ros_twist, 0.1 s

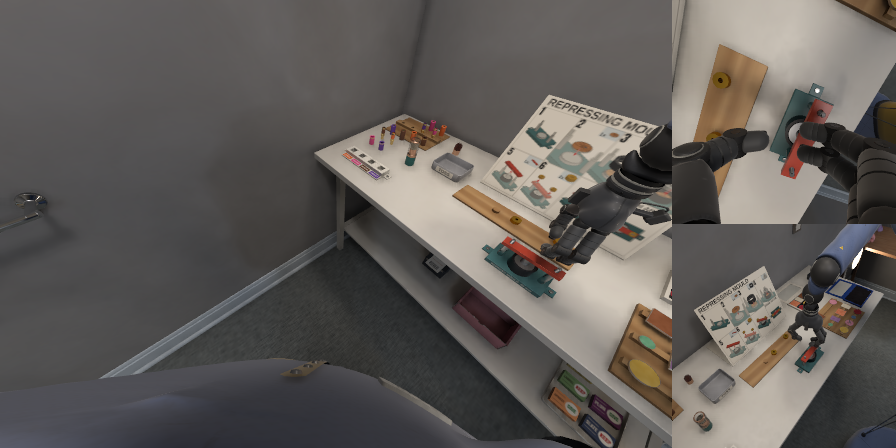R 559 -403 95, 0 0 -100, -95 31 0, 33, tips 0 -29 159, 15 27 161, -15 27 161. Base. Camera 127 13 546, 61 18 -77, 27 -96 -1

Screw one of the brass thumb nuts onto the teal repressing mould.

twist: {linear: {x: 0.124, y: -0.130, z: 0.002}, angular: {x: -0.03, y: -0.02, z: 1.40}}
gripper: {position: 0.034}
thumb: {thumb_x: 0.000, thumb_y: 0.000, thumb_z: 0.000}
index: {index_x: 0.000, index_y: 0.000, index_z: 0.000}
middle: {middle_x: 0.000, middle_y: 0.000, middle_z: 0.000}
cmd_vel: {linear: {x: 0.000, y: 0.000}, angular: {z: 0.00}}
